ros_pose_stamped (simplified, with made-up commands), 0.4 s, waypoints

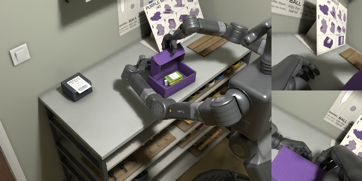R 525 -11 1087, -4 15 -99, 99 -10 -5, 36, tips 16 22 124, 21 73 126, 4 73 126, -13 73 122, -27 75 109. L 597 1 949, -42 -75 -50, -87 49 -1, 48, tips 16 -14 125, 21 -77 125, 4 -77 125, -13 -78 122, -27 -80 109. Base. Camera -442 1069 2177, 55 -48 -68, -68 -73 -3
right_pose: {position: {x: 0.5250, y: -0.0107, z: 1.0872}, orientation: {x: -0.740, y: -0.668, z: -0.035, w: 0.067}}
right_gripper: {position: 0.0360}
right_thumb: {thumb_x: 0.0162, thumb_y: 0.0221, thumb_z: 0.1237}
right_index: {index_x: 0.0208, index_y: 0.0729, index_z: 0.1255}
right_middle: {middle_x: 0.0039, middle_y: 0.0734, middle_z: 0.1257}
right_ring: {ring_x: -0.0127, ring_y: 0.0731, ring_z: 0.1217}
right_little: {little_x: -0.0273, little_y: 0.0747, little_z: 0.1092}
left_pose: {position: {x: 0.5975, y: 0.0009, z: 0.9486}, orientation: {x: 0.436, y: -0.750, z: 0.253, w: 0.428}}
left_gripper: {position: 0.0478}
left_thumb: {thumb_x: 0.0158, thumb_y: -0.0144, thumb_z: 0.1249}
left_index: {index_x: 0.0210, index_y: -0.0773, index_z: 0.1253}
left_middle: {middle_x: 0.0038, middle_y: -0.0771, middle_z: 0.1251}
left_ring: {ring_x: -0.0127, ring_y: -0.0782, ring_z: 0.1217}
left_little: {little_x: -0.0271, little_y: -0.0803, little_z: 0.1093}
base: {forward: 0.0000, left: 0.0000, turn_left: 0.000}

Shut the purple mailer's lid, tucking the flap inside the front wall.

right_pose: {position: {x: 0.4901, y: -0.0077, z: 1.0669}, orientation: {x: -0.736, y: -0.669, z: -0.074, w: -0.071}}
right_gripper: {position: 0.0211}
right_thumb: {thumb_x: 0.0154, thumb_y: 0.0282, thumb_z: 0.1226}
right_index: {index_x: 0.0209, index_y: 0.0680, index_z: 0.1245}
right_middle: {middle_x: 0.0039, middle_y: 0.0705, middle_z: 0.1247}
right_ring: {ring_x: -0.0127, ring_y: 0.0724, ring_z: 0.1217}
right_little: {little_x: -0.0273, little_y: 0.0687, little_z: 0.1092}
left_pose: {position: {x: 0.5976, y: 0.0014, z: 0.9477}, orientation: {x: 0.436, y: -0.750, z: 0.253, w: 0.428}}
left_gripper: {position: 0.0461}
left_thumb: {thumb_x: 0.0154, thumb_y: -0.0165, thumb_z: 0.1242}
left_index: {index_x: 0.0210, index_y: -0.0771, index_z: 0.1257}
left_middle: {middle_x: 0.0038, middle_y: -0.0768, middle_z: 0.1253}
left_ring: {ring_x: -0.0127, ring_y: -0.0786, ring_z: 0.1217}
left_little: {little_x: -0.0272, little_y: -0.0801, little_z: 0.1093}
base: {forward: 0.0003, left: -0.0001, turn_left: 0.000}
